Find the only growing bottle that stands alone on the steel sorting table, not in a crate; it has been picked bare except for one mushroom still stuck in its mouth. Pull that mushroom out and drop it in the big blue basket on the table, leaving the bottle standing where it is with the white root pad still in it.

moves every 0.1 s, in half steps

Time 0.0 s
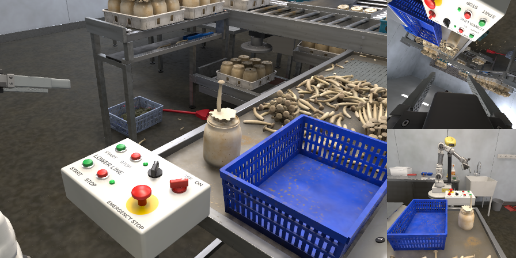C529 R435565405568532566427533560080e443502310

hold
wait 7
R511500505505508507500
R525502513510516513500
R539504523518524520500e499502524
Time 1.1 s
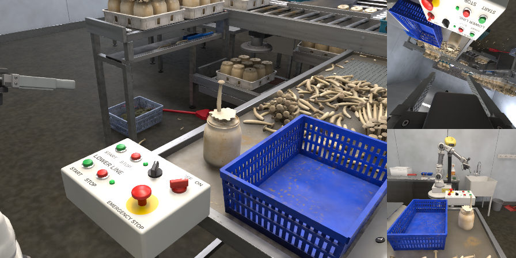C529 R438565407571533562430527566080e442502311

R549506526521530525500
R566508534530542534500
R579510544535550543500
R577510544535550541500
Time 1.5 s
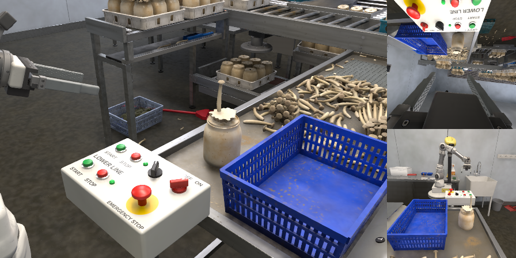C529 R448566412577538551444502583080e442503318

R573508541534548538500
R573510541534548538500
R572510541533546540500
R570510541533546540500
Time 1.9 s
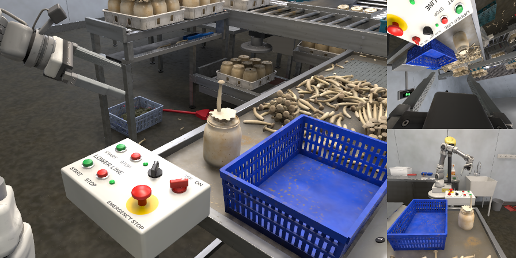C529 R464568421579551533482467593080e444505326

R570510541534548538500
R569510543534548538500
R567510543534546538500
R569508543536546539500
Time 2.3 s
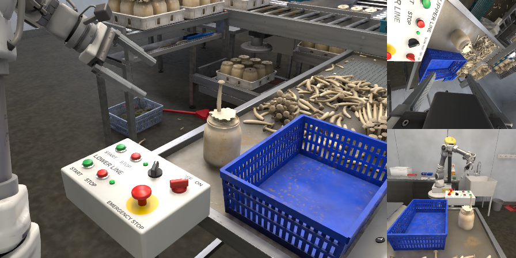C529 R478570430572566521523448582080e447507334

R567510545535548541500
R565510546533548540500
R567510547533548540500
R565512546534546538500
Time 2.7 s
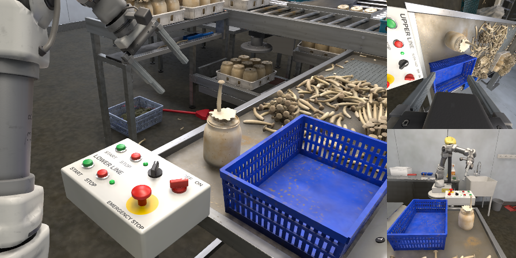C529 R491572439559579516562443554080e453511343

R565512548534546538500
R564512550534546538500
R564514550536548539500
R562516550536548539500
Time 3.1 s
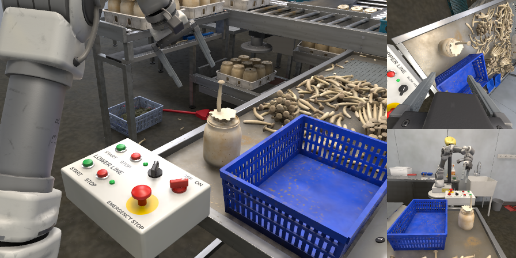C529 R504575448542589519588455517080e461516351

R560520552536548539500
R560524554533546540500
R554528551532544538500
R547530546530540534500
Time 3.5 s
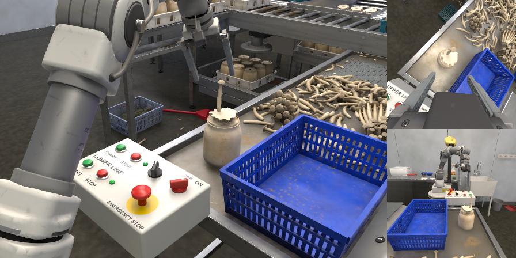C529 R515580459525592529596480480080e472524358

R534532538527536529500
R523530529521528523500
R513528522516520516500
R504520513509512509500
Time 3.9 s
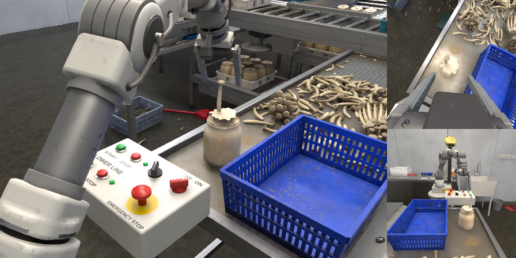C529 R519586464518591537592498462080e477528360

R499510506505506507500
R500504502
hold
hold
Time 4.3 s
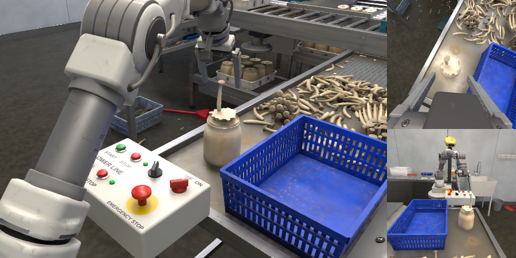C529 R519587464517591539592500460080e478528360

R498518516500500500492
R496536532500498500477
R494560548500496500500
R498568550500496498483
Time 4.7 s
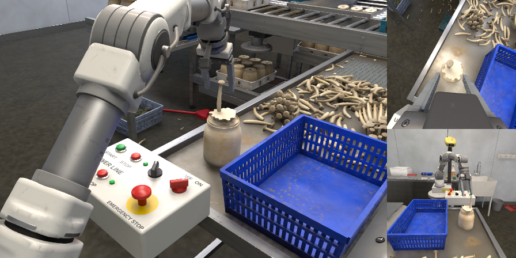C529 R519595471516591539592500461050e479533365

R500572548
R503566541500498500485
R505554529
R505544523
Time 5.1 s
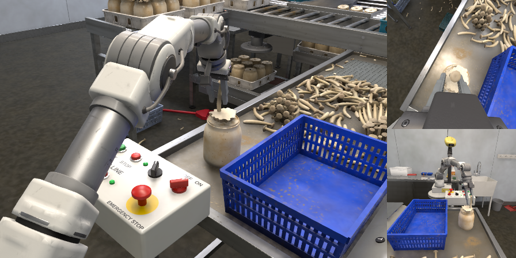C529 R519607478516591539593500462028e480543373

R502528514
R503518508
hold
hold
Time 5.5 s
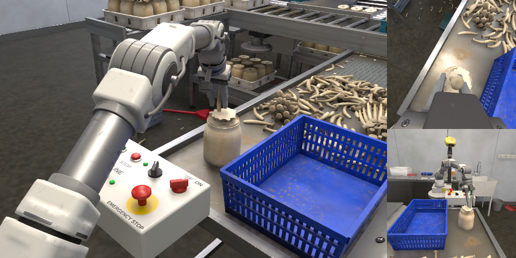C529 R520610480516591539593500462028e481547375

hold
hold
R502500500500500500497
R502500498
R502500498500500500497
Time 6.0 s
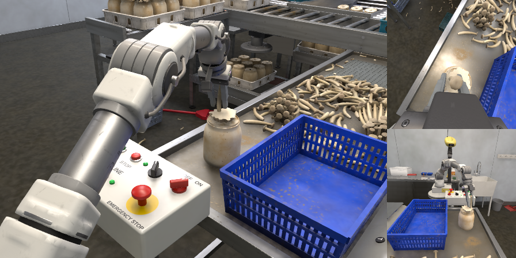C529 R520610480516591539593500462023e481547375

hold
R500500500500500500497
hold
R500500500500500500497
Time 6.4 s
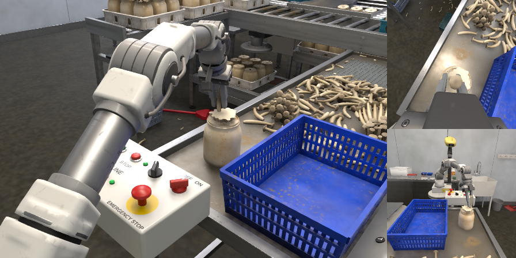C529 R520610479516591539593500462017e481546374

hold
R500500500500500500497
hold
R500498500500500500497
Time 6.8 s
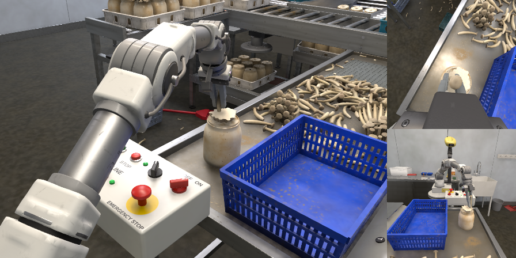C529 R520610480516591539593500463012e481546374

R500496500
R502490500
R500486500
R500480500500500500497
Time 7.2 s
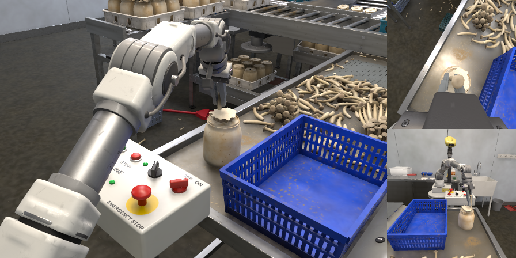C529 R520608480516591539593500462012e481546374

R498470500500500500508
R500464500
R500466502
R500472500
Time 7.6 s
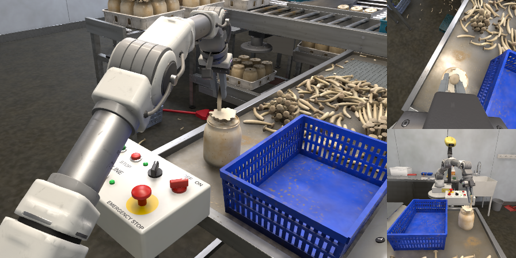C529 R520601480516591539593500462013e481546375

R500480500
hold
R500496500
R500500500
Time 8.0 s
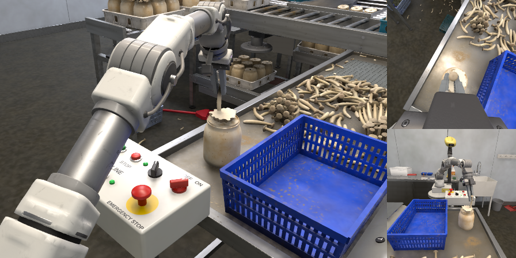C529 R520600480516591539593500462010e480546375

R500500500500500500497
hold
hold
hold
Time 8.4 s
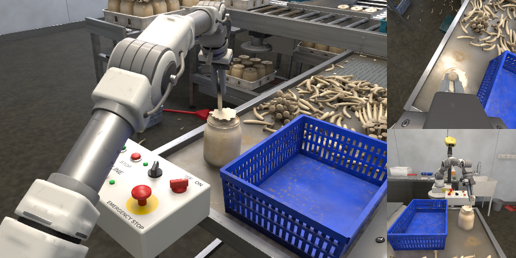C529 R520599480516591539593500463009e480546375

hold
R516500488500502500500
R533500474500504500500
R553498460500508500500
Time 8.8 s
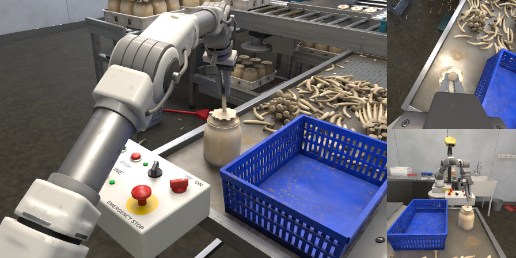C529 R524600476516591539592500461009e482545373

R564500452500510500500
R578500441500512500500
R587502434500512500500
R591502433500512500500
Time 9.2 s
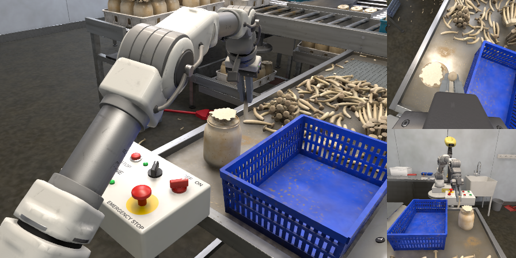C529 R539600465519591537589500454009e487539366

R593504429500512500500
R591508431500512500500
R589518430498514500500
R585532434498514500500
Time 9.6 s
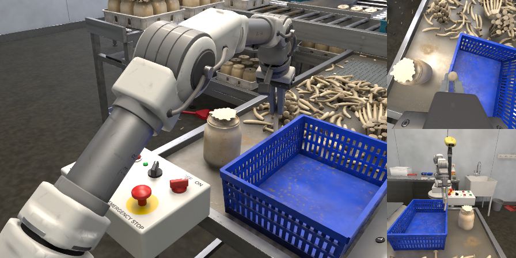C529 R557602451522591535584500446009e494537359

R582544438500514500500
R576562443500514500500
R569576448500514500500
R555590458498512500500
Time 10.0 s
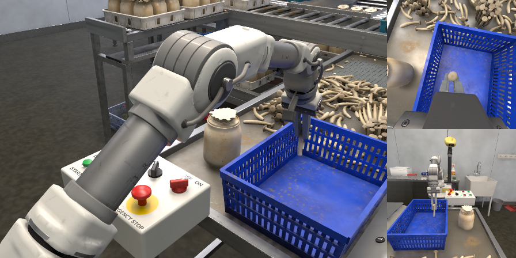C529 R572615440525591533579500438009e500539356

R547596465500512500500
R533602474500512500500
R525596481500512500500
R516586488500510500500
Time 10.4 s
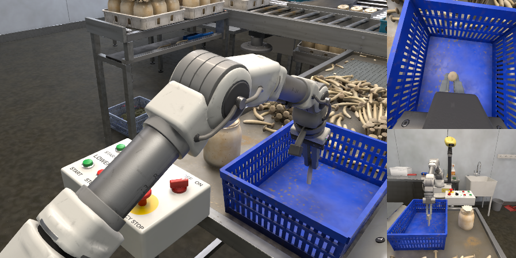C529 R578634435528591531574500432009e505546357

R511574491500510500500
R507554493
R503544494498504500500
R501546492
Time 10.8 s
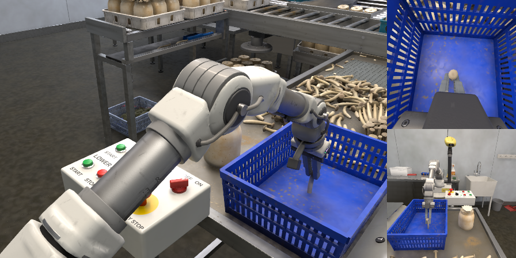C529 R580640435531590532571501429010e506549358

hold
hold
hold
hold
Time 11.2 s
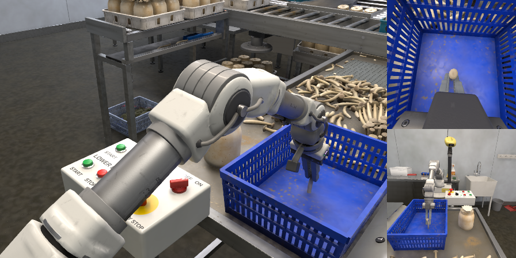C529 R580642435530590531571501429009e506550358

R499516492496500503495
R499504492496500503530
R499500494
hold
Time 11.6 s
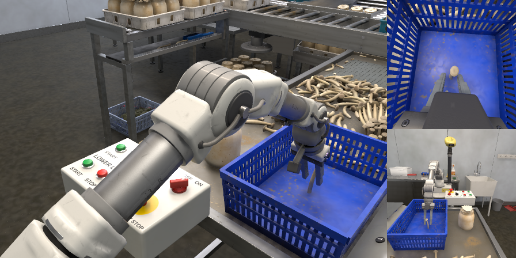C529 R580642434529591530571501429036e507550358

R500496502498500500500
R500496500498500500540
R497480496
R491460491
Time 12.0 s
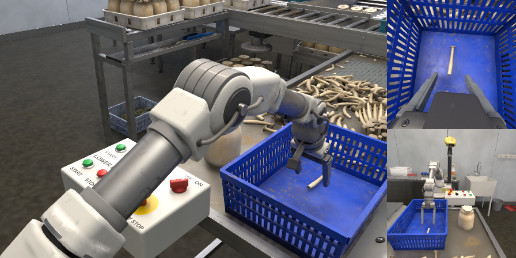C529 R579640433529591529571500429075e506549358

R488438484
R484426482
R480412479
R478408479e476444465
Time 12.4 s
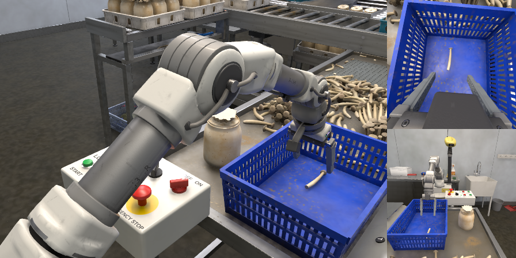C529 R576625430529591529571500429079e502539354

R480410481
R484422482
R486438486
R489452489
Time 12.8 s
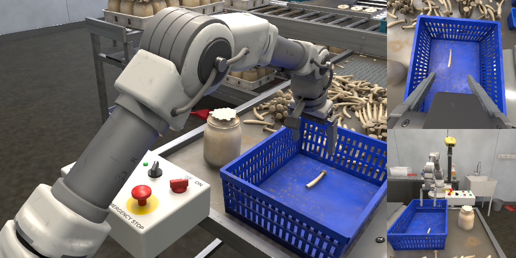C529 R572610426529591529571500429079e498531348

R493472493
hold
hold
hold
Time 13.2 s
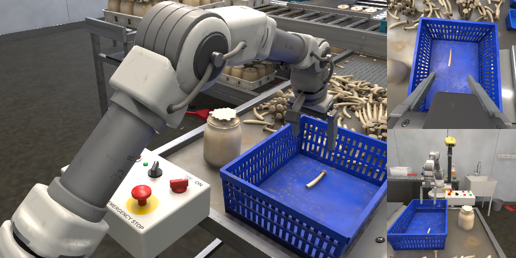C529 R572608426529591529571500429079e496529347

R500500500
hold
hold
hold
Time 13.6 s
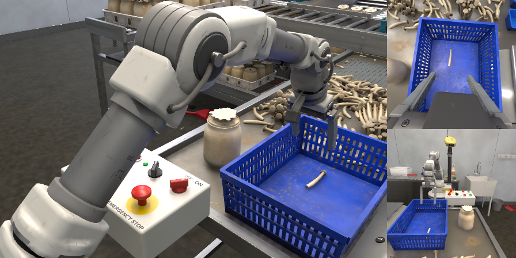C529 R572608426529591529571500429079e496529347

hold
hold
hold
hold
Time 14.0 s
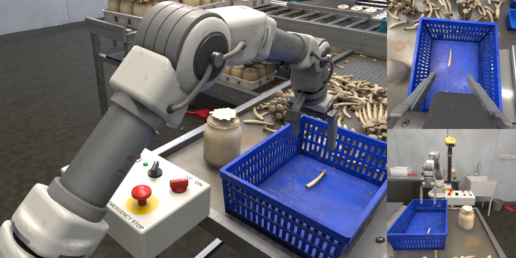C529 R572608426529591529571500429079e496529347

done
